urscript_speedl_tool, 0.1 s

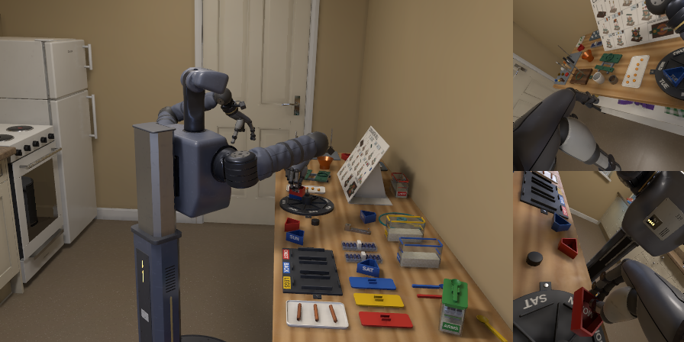R 181 647 1871, -10 99 -13, -63 -16 -76, 0, tips 15 39 124, 24 53 125, 7 52 125, -10 43 56, -22 42 51. L -44 490 2056, 0 100 0, -72 0 -69, 96, tips 15 12 123, 23 -106 124, 6 -106 125, -10 -40 66, -21 -39 60. Base. Camera 744, 1 29 96, 100 -3 0

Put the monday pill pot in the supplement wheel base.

speedl(in_tool([-0.129, -0.035, -0.067, 0.02, -0.20, 1.15]), a=5) # right
rq_move(254) # right
set_thumb([0.000, 0.000, 0.000]) # right
set_index([0.000, 0.000, 0.000]) # right
set_middle([0.000, 0.000, 0.000]) # right
set_ring([0.000, 0.000, 0.000]) # right
set_little([0.000, 0.000, 0.000]) # right
speedl(in_tool([0.000, 0.000, 0.000, 0.00, 0.00, 0.00]), a=5) # left
rq_move(0) # left
set_thumb([0.000, 0.000, 0.000]) # left
set_index([0.000, 0.000, 0.000]) # left
set_middle([0.000, 0.000, 0.000]) # left
set_ring([0.000, 0.000, 0.000]) # left
set_little([0.000, 0.000, 0.000]) # left
set_base([0.000, 0.000, 0.00])
